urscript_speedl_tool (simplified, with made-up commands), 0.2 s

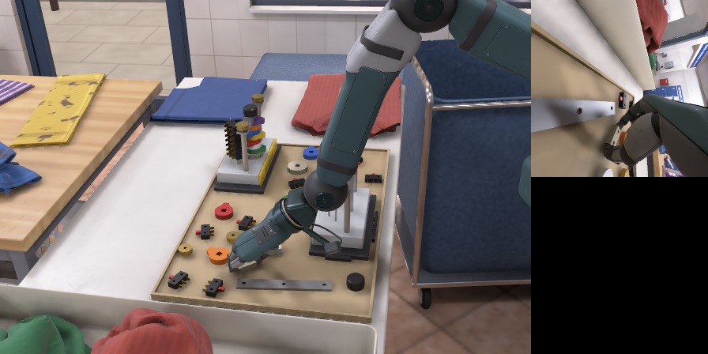R -77 784 988, -27 83 49, -88 0 -48, 20, tips 14 22 125, 15 71 126, 7 44 71. Base. Camera 805, -3 52 86, 100 5 0

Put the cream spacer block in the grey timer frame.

speedl(in_tool([-0.003, 0.000, 0.004, 0.33, 0.76, 0.62]), a=5)
rq_move(240)
set_thumb([0.000, 0.000, 0.000])
set_index([0.000, 0.000, 0.000])
set_middle([0.000, 0.000, 0.000])
set_base([0.000, 0.000, 0.00])
